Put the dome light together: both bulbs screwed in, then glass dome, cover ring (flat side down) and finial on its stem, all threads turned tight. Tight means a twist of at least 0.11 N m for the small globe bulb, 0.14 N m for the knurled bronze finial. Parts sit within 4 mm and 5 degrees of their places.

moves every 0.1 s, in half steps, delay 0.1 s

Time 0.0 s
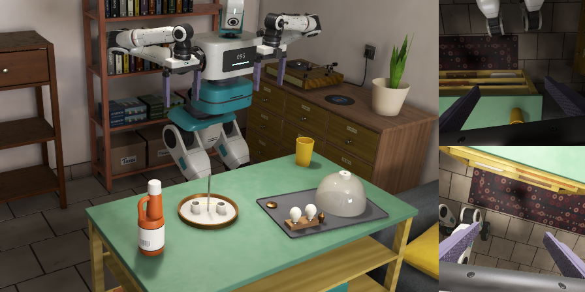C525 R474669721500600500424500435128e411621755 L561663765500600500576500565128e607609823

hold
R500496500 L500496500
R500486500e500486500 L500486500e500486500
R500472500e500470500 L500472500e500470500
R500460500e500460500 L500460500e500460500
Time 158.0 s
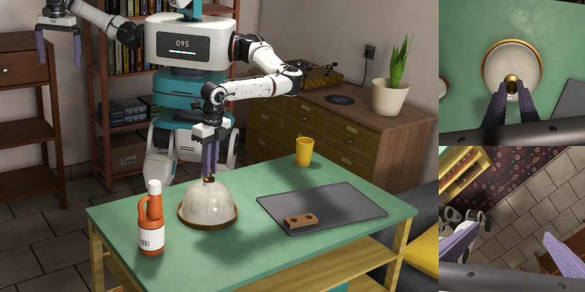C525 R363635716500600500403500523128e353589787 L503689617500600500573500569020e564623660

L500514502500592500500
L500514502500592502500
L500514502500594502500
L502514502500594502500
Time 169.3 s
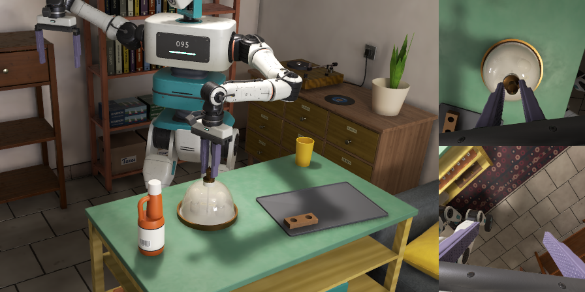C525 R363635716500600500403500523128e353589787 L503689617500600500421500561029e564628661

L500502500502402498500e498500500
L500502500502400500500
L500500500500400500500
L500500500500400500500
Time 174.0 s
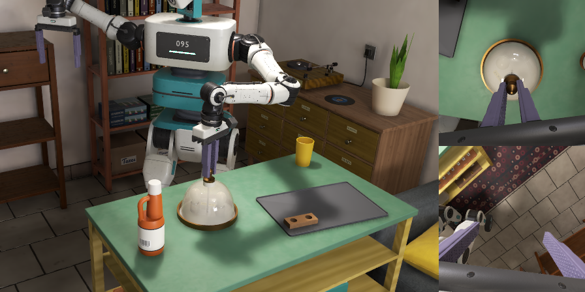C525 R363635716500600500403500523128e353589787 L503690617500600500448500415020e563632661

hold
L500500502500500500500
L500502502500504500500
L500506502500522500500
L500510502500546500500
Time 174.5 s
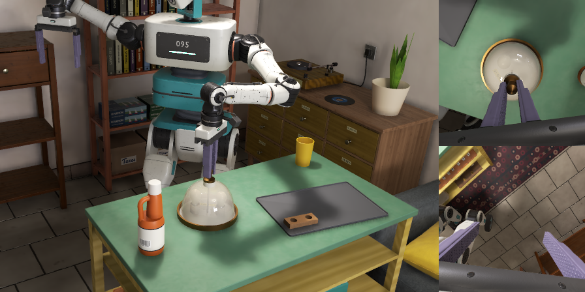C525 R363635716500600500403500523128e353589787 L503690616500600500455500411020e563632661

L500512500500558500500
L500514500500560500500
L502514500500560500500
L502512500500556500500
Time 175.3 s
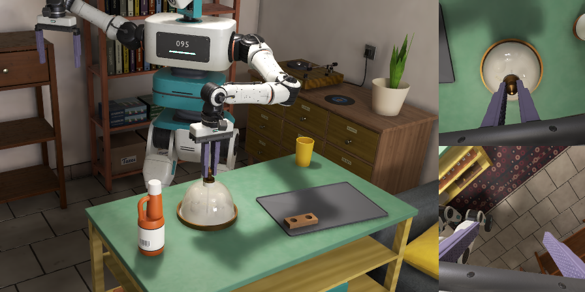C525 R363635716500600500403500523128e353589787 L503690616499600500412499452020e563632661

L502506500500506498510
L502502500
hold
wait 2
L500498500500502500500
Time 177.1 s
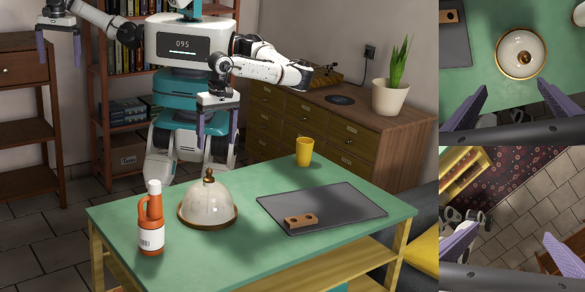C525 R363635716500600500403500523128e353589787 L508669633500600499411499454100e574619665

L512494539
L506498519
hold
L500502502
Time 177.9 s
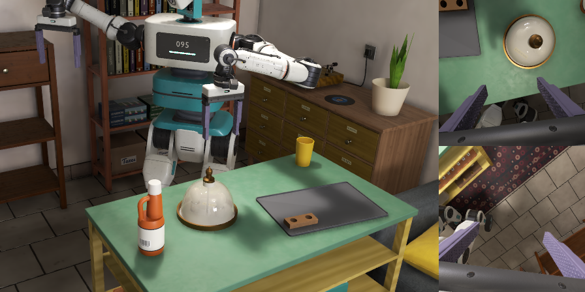C525 R363635716500600500403500523128e353590787 L511667643500600500411500454100e580618668

hold
hold
hold
hold
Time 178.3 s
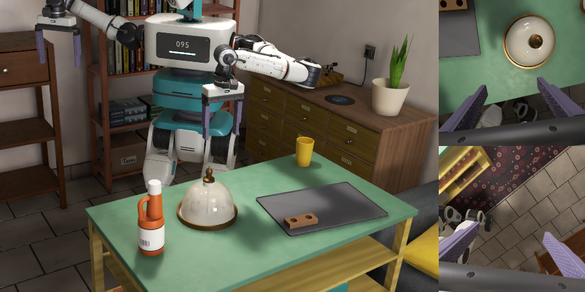C525 R363635716500600500403500523128e353590787 L511667643500600500411500454100e580618668

hold
hold
hold
hold
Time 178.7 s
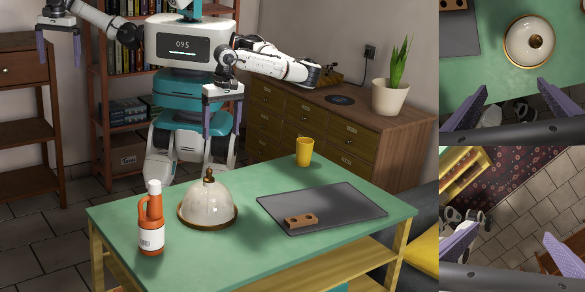C525 R363635716500600500403500523128e353590787 L511667643500600500411500454100e580618668

done
